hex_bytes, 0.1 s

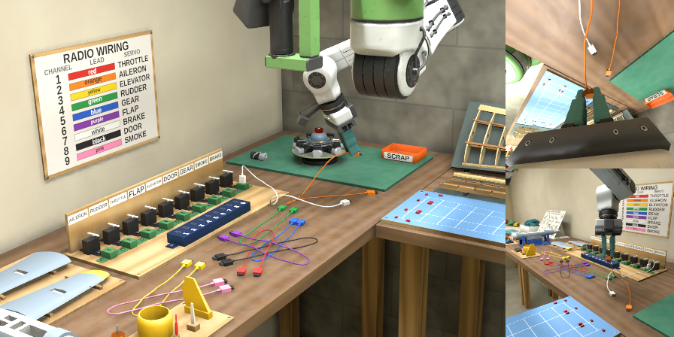R 242 591 1970, 38 92 11, -27 -1 96, 17. Base. Camera 756, -1 31 95, 100 3 0

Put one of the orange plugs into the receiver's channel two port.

92076D7527D3878782FFF800800800
